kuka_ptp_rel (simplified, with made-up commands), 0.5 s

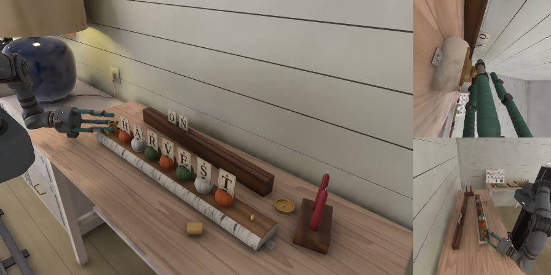R joints -73 16 101 65 -112 115 -20, 494 226 89, 63 -77 0, 66 54 52, 44. Torso joints 840. Base. Camera 21 -674 570, 66 58 -49, 67 -74 3

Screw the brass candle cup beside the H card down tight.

PTP_REL {A1 -4.50, A2 9.28, A3 -15.39, A4 11.79, A5 14.06, A6 -19.23, A7 -0.53}
GRIP(54.3)
